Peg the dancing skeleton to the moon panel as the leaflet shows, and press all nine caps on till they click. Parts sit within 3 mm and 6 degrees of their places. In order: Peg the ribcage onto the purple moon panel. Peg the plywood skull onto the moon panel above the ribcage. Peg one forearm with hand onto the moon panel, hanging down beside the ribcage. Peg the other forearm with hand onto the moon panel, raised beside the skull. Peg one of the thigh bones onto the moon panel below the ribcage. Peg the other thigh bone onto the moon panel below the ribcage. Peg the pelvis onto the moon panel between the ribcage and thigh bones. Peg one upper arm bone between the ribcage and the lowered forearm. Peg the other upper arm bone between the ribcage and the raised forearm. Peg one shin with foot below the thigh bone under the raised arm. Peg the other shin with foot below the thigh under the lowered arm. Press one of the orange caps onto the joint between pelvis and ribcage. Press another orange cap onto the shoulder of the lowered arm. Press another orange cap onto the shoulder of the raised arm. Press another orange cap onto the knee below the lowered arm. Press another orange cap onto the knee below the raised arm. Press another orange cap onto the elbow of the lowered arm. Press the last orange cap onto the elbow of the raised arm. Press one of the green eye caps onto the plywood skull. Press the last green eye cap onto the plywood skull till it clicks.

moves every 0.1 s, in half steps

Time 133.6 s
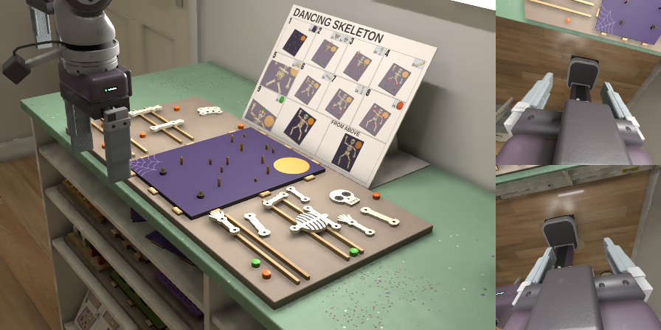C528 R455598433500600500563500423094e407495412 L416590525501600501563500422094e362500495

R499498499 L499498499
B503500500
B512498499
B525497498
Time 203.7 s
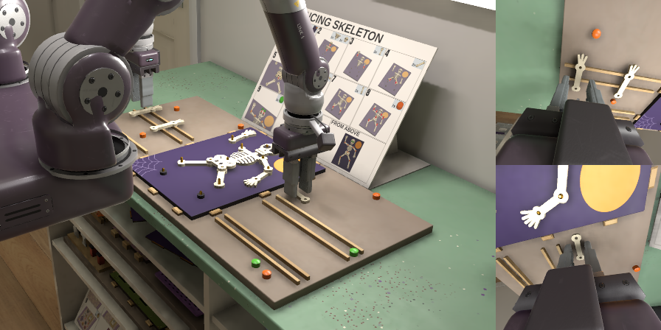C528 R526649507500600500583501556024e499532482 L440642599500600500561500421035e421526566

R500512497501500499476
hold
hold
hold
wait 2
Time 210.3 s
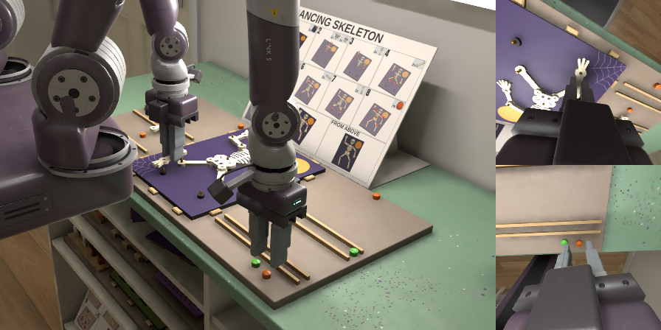C528 R512643445500600501571501430030e499517443 L467642527500600500420500560010e443519522

L497498497500502500500
hold
hold
hold
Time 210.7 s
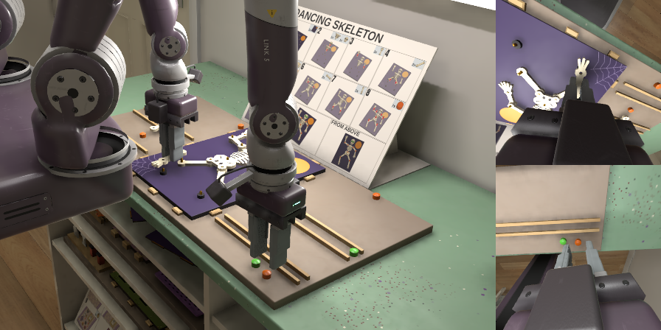C528 R512643444500600500571500430030e499517443 L467641526500600500421500561010e443519522

hold
L497498503
R497498503 L496500504
hold
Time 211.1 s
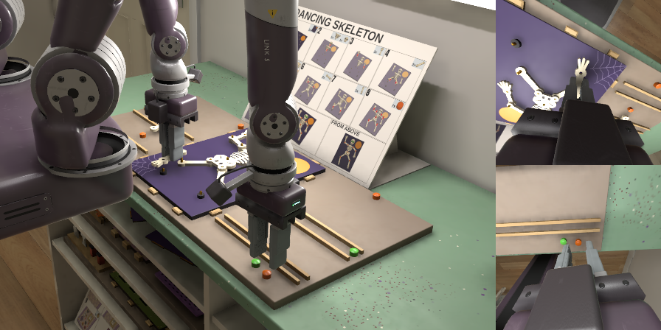C528 R512643445500600500571500430030e499517443 L467642527500600500421500561010e443519522

hold
L497498500
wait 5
L497502500
L497504497
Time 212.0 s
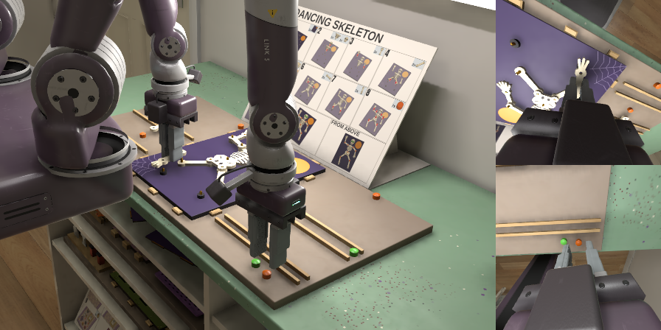C528 R512643445500600500571500430030e499517443 L467642527500600500421500561010e443519522

L497506497
L497508500
L497510500
L497512500
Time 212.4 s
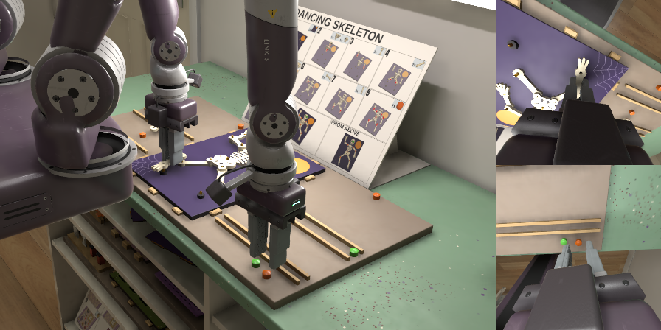C528 R512643445500600500571500430030e499517443 L467644526500600500421500561010e444521522

R497498500 L497512500
L499510501
L499506501
L497502500
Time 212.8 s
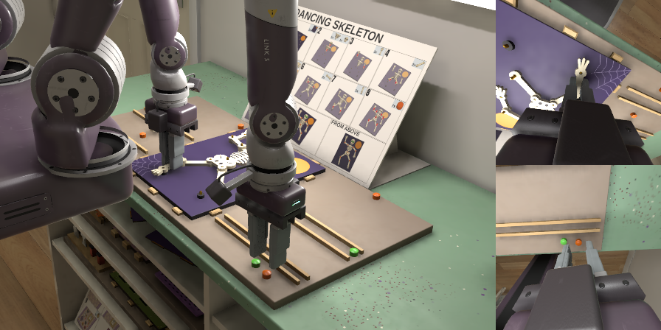C528 R511643445500600500571500430030e499517443 L467646527500600500421500561010e445523523

hold
hold
L497500500500500500510
L497500500500500500507
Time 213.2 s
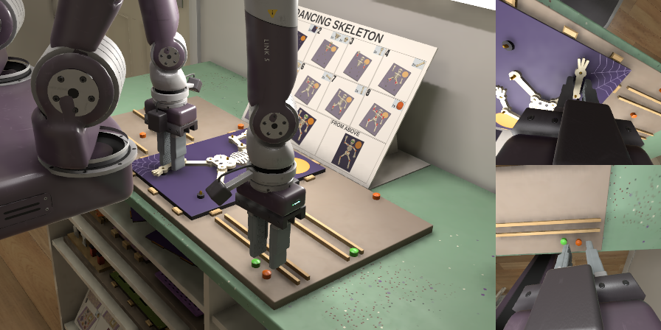C528 R512643445500600500571500430030e499517443 L467646527500600501421500561018e445523523

hold
hold
L499490501
L499478501500498500500
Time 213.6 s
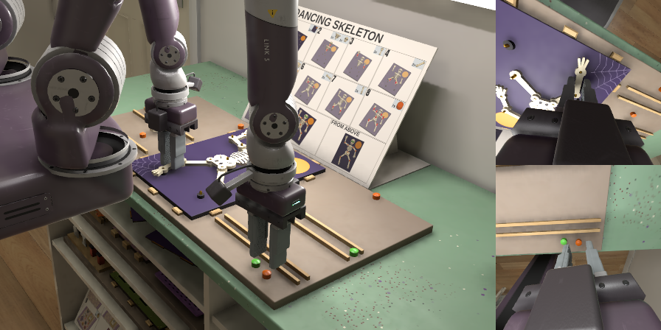C528 R512643445500600500571500430030e499517443 L467645527500600500421500561017e445522523

L497470511500482500500
L498472527500458500500
L498480544500436500518
L499490557500418500500
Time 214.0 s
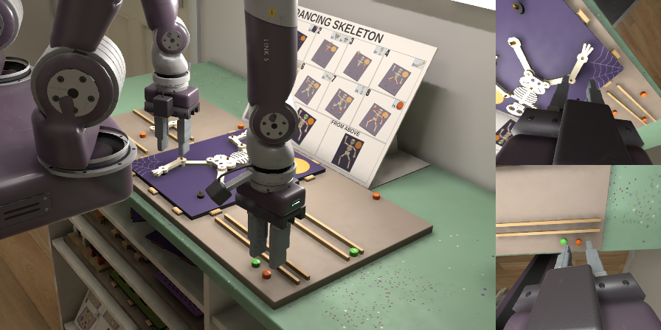C528 R511643445500600500571500430030e499517443 L467640532500600500407500537035e442518526

L498496564500406500500
L495500566501400501500
L489500566501400501500
L486500566503400500500
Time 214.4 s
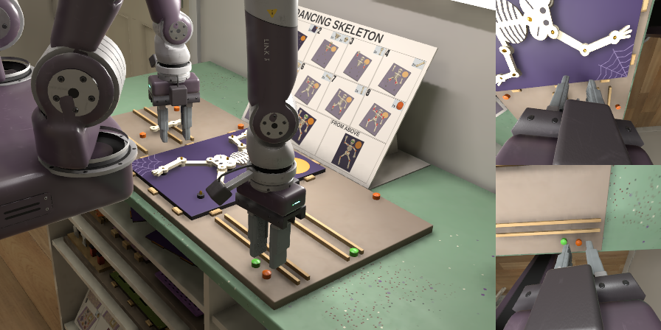C528 R512643445500600500571500430030e499517443 L466640548500600499409500458035e440519535

L485500565503400500500
L482502565501400501500
L481504563501400501500
L479504562503400500500
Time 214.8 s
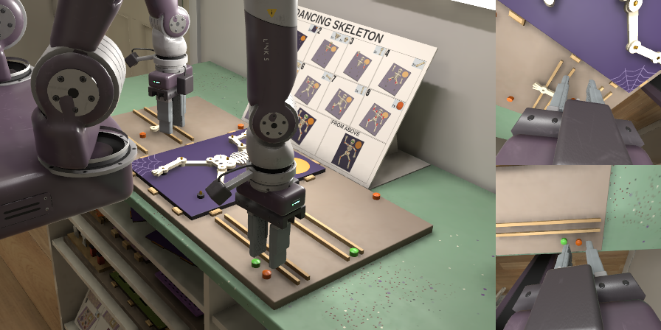C528 R511643445500600500571500430030e498517443 L462641561500600500462500408035e437521543

L478502558503402500500
L477502556500404500500
L477502551500408500500
L480502545501416501500
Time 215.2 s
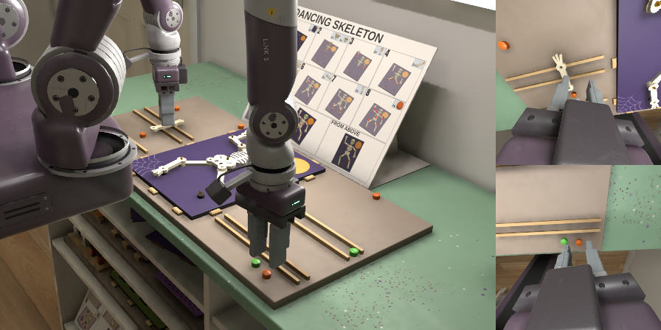C528 R511643445500600500571500430030e498517443 L458642573500600499530499405035e434522551

L483502534501432501500
L486500525503450500500
L490498515503468500500
L494498508500484500500
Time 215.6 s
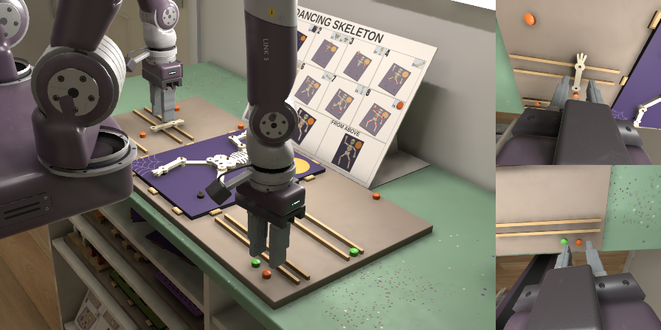C528 R511643445500600500571500430030e498517443 L455642578500600500560500420035e432523554

L497498503500494500500
hold
hold
hold
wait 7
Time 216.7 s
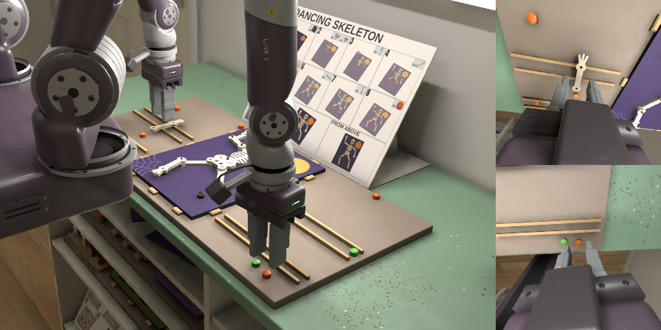C528 R511643445500600500571500430030e498517443 L455642578500600500561500420035e432523554

L499508499500500500490e499512496
L500518497e503520500
L500522500e508520506
L500522500
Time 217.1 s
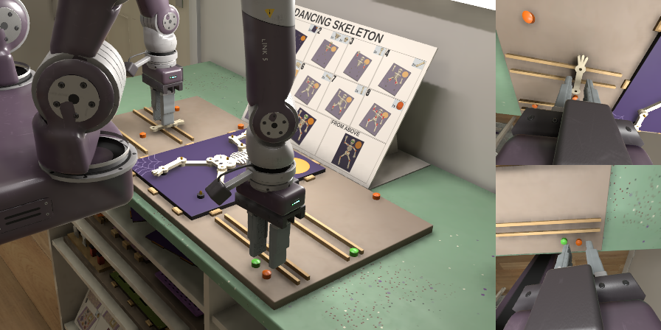C528 R511643445500600500571500430030e497517443 L455645578500600500561500420025e432526555

L499518499
L499508499500500500474
L497502500
hold
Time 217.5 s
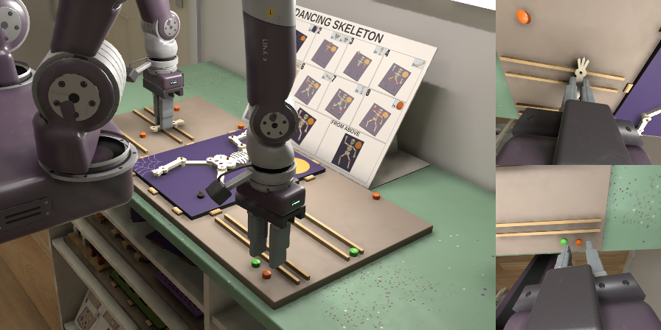C528 R511643445500600500571500430030e497517443 L456648578500600500561500420010e433528556

hold
hold
hold
L504486490500512500500
L512472478500526500500
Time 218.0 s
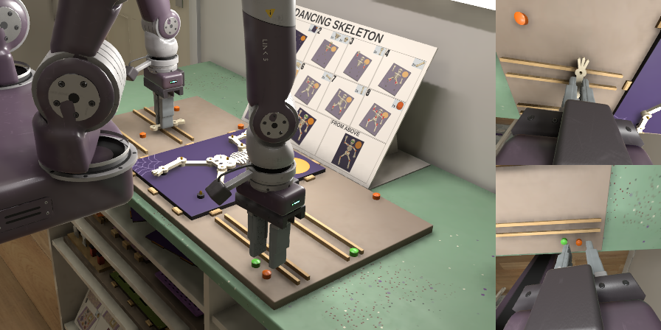C528 R511643445500600500571500430030e497517443 L456646577500600500556500417010e433527555

L525462459500550500500
L535462444499570499500
L542474431499584499500
L545486423499592499500
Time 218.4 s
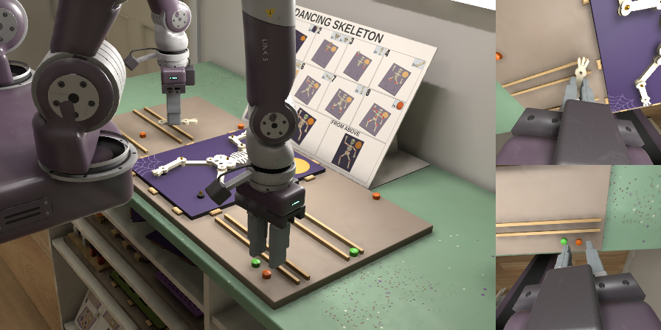C528 R511643445500600500571500430030e497517443 L463640566500600500515500401010e436522546

L543496418499596499500
L542498417499596499500
L541498416499596499500
L538498413499596499500
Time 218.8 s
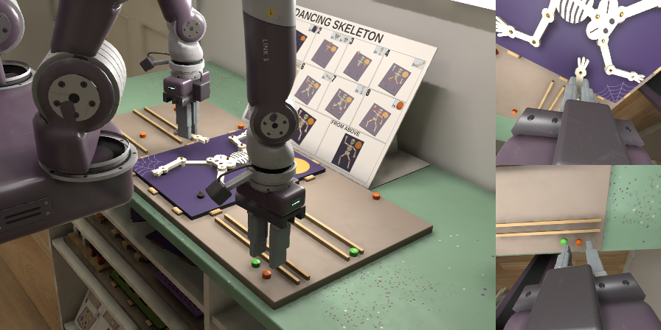C528 R511643445500600500571500430030e497517443 L473639547500600501440501420010e441521535

L536498411497596500500
L535500410497596500500
L532500410499594499500
L528498411499594499500
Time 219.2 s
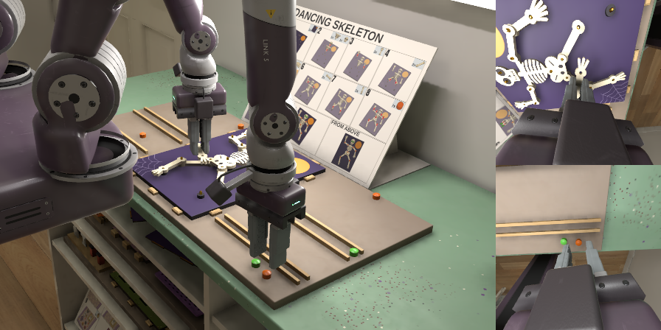C528 R512643445500600500571500430030e497517443 L481639527500600501403500477010e446522523

L525498414497594500500
L521500418497590500500
L518504427497582500500
L515506438499570499500
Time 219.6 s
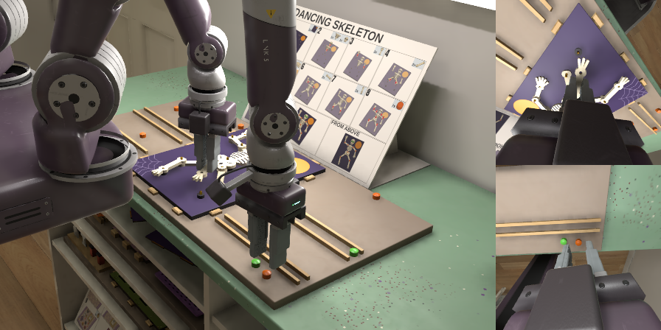C528 R512643445500600500571500430030e497517443 L485640512499600501406499533010e448524513

L510508453499552499500
L506508469499536499500
L502506482497522500500
L500500492497510500500
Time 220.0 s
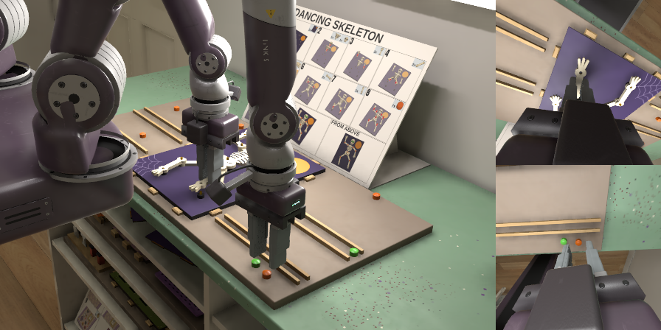C528 R512643445500600500571500430030e497517443 L487642505500600500420500560010e450526508

L499498499499504499500
L497498500
hold
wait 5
L497500500
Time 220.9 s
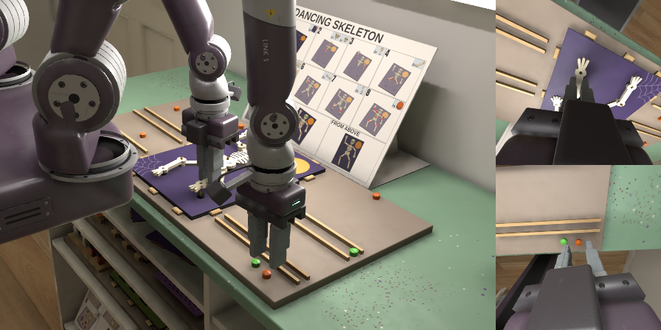C528 R512643445500600500571500430030e497517443 L487642504500600500421500561010e450525508

L497502500
L497504500
L497506500
L499510501
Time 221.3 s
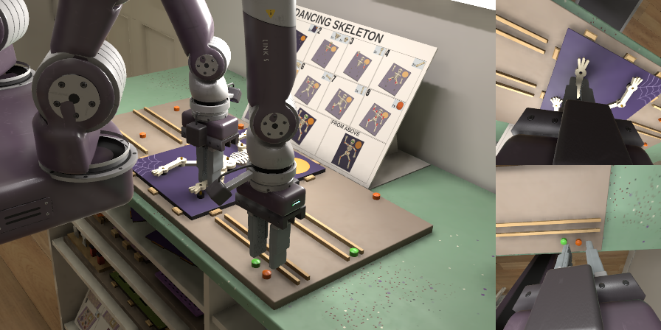C528 R512643445500600500571500430030e497517443 L487642504500600500421500561010e450526508

L499512501
L497512500
L497512500
hold
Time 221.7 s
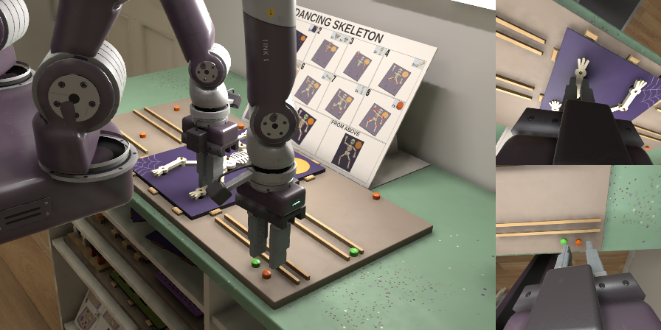C528 R512643445500600500571500430030e497517443 L487646504500600500421500561010e452528508

hold
hold
hold
L497500500500500500510
L497500500500500500507
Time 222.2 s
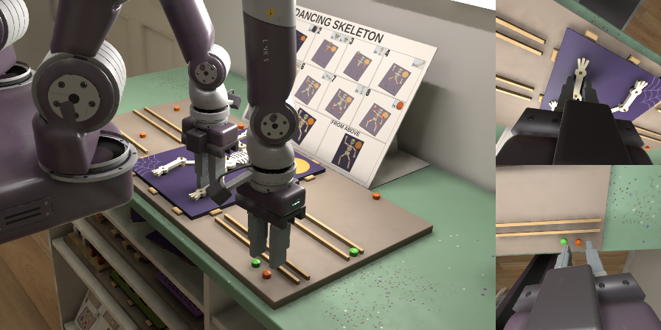C528 R512643445500600500571500430030e497517443 L487646504500600500421500561019e452528508

hold
hold
L497492500
L496478501
L489470511500492500500
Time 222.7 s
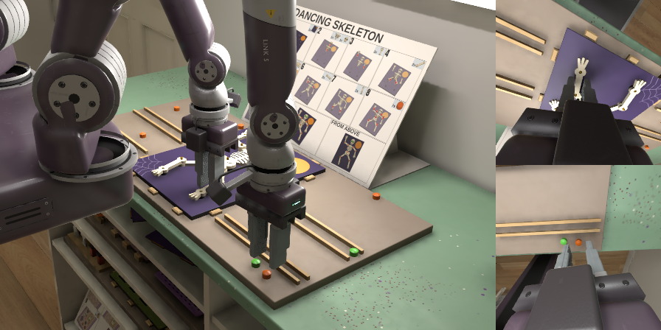C528 R512643445500600500571500430030e497517443 L487644504500600500421500561017e451527508

L477472528500478500500
L458480549500462500512
L443490567500450500500
L431496581501442501500
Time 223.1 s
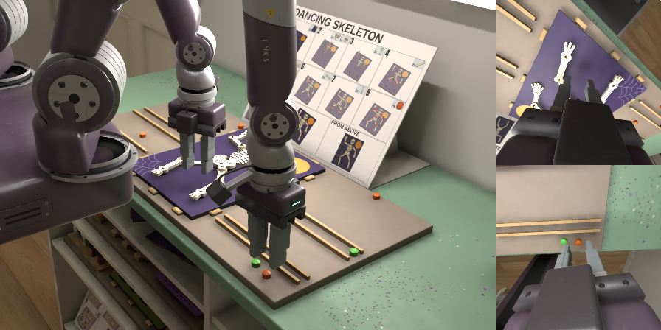C528 R512643445500600500571500430030e497517443 L479640514501600500408501539029e445521514

L421500588501438501500
L414502592501436501500
L404502594501436501500
L394504592501438501500
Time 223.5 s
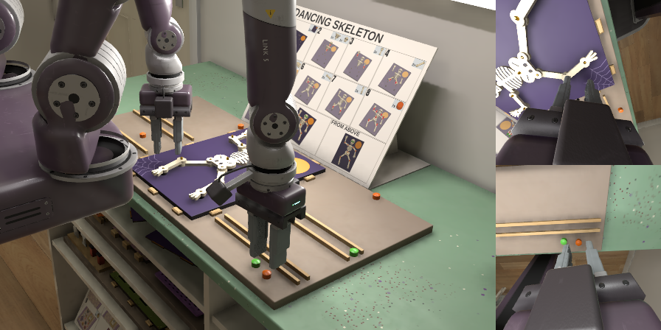C528 R512643445500600500571500430030e497517443 L462640533500600499400500494029e438518527

L386504586501438501500
L386504575501442501500
L390504560501448501500
L408502543501458501500
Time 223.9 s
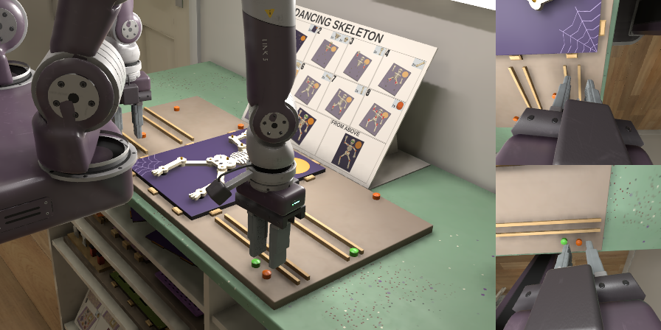C528 R511643445500600500571500430030e497517443 L438642550501600499411500453029e426516540

L428502526501470501500
L452502514501480501500e469500511
Re507500501 L473500507501490501500e480502503
L486500503501496501500e490500498
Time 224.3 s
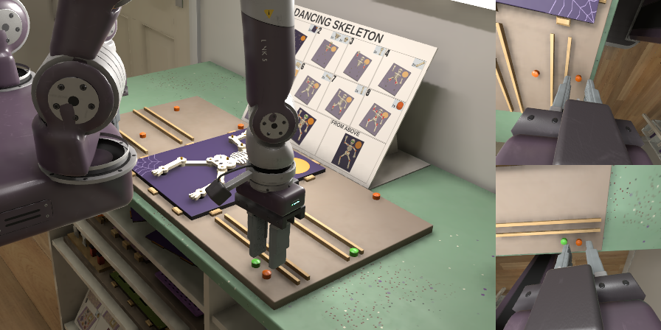C528 R511643445500600500571500430030e497517443 L428642553500600500420500440029e418516543

Le499498501
hold
hold
hold
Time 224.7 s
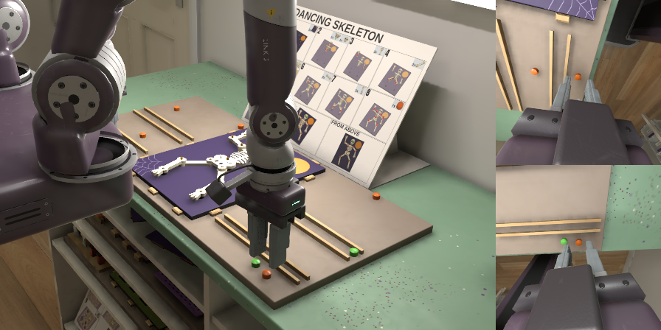C528 R511643445500600500571500430030e498517443 L427642554500600500421500439029e418516544

hold
hold
hold
Re501500501 L500512500500500500492e500512500
L499524501
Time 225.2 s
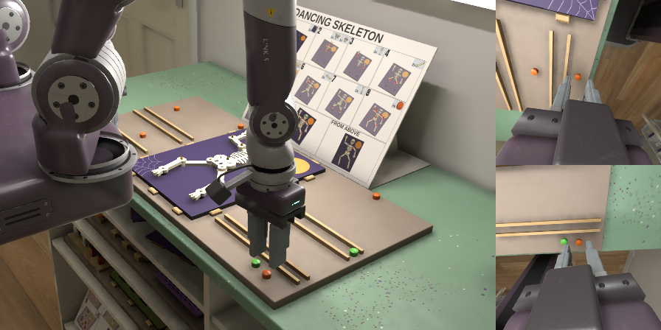C528 R511643445500600500571500430030e498517443 L427642554500600500421500439029e418517544

L499530501
L500530500
L499524499
L499512499500500500478
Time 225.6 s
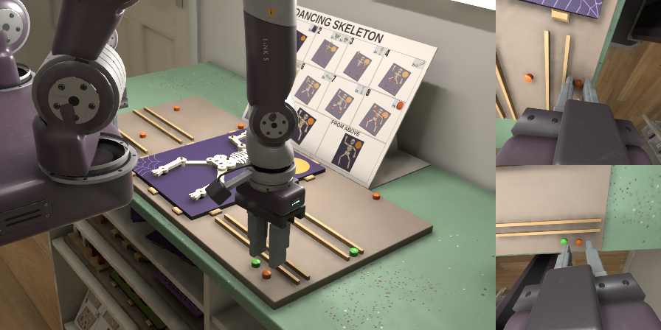C528 R511643445500600500571500430030e498517443 L427649554500600500421500439021e421523547

hold
hold
hold
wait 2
L503484500
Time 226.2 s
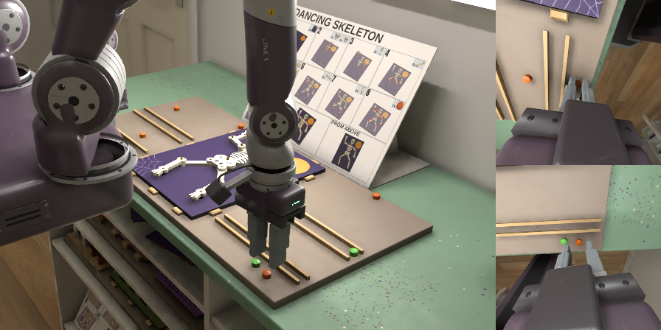C528 R511643445500600500571500430030e498517443 L427650554500600500421500439012e421523547

L516468499
L551458492
L586456485
L616468476
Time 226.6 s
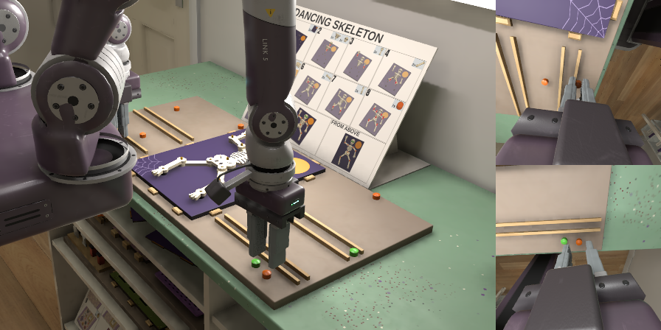C528 R511643445500600500571500430030e498517443 L438642553499600501421500439012e423518540

L632484466
L633496459
L626498455
L622500453
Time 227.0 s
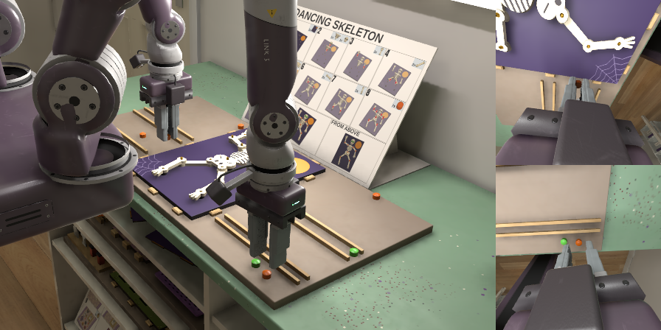C528 R512643445500600500571500430030e498517443 L462640546499600501421499439012e436520532

L614500453
L601500457
L585500464
L564504471
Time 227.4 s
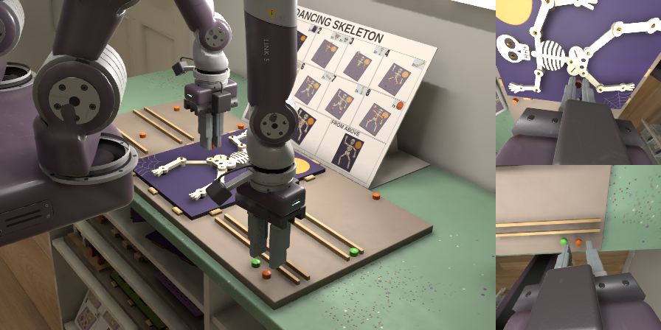C528 R512643445500600500571500430030e498517443 L487640536499600500421499439012e447526526

L544508479
L526508489
L510504496
L501500499
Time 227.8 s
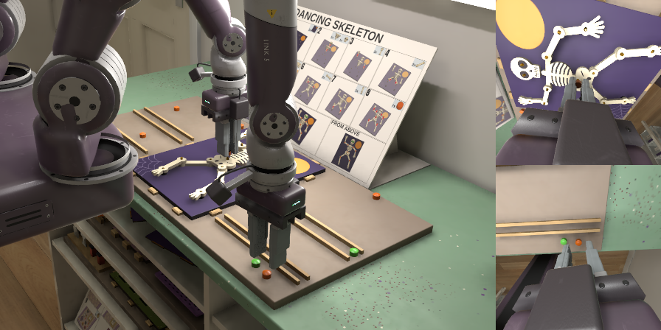C528 R512643445500600500571500430030e498517443 L494641533500600500421500439012e451530525

hold
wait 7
L497498503
hold
hold
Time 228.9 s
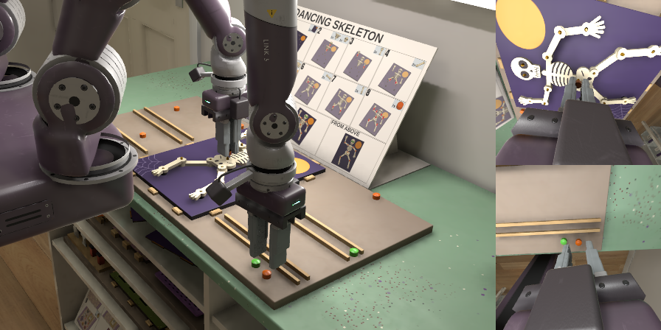C528 R512643445500600500571500430030e498517443 L494641533500600500421500439012e451530525

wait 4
L497502500
L499504499
L499506499
L497506500
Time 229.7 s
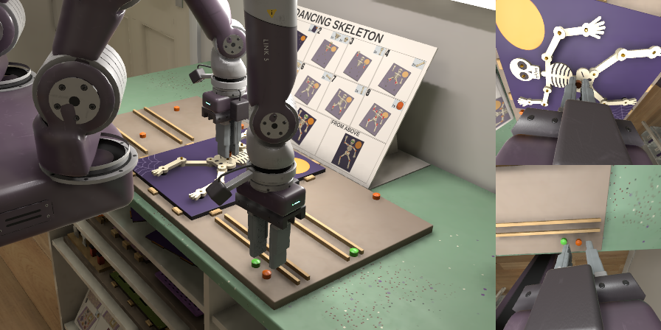C528 R512643445500600500571500430030e498517443 L494642533500600500421500439012e451531525

L497510500
L497512500
L497512500
L497514500
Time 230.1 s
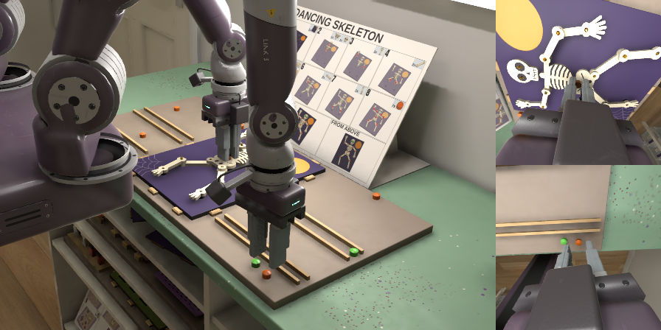C528 R511643445500600500571500430030e498517443 L494644533500600500421500439012e452532525

L497516500
hold
hold
hold
L497506500
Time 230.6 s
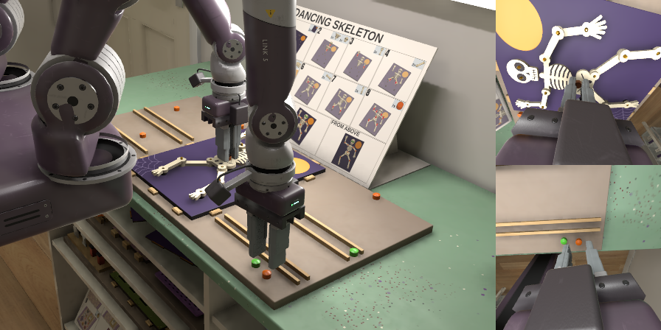C528 R511643445500600500571500430030e498517443 L494644533500600500421500439012e452532525

L497500500500500500510
hold
hold
L497496500
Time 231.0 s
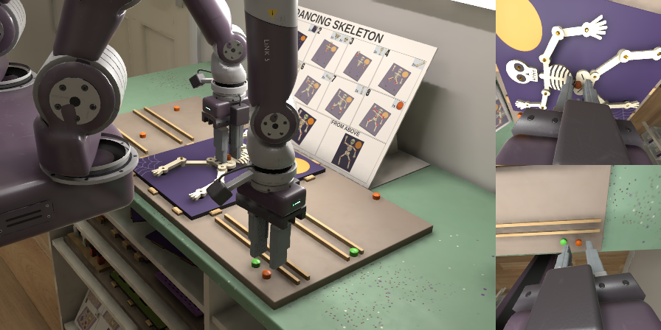C528 R512643445500600500571500430030e498517443 L494644533500600500421500439022e452532525

L497494500
L499486504500498500500
L500478514500498500507
L502478542500494500500
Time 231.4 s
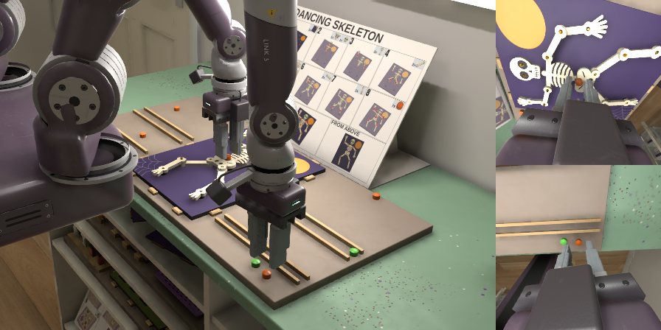C528 R512643445500600500571500430030e498517443 L494642533500600500421500439024e451530525

L505484574500490500500
L509492601500486500500
L510498616500482500500
L510500622501482499500
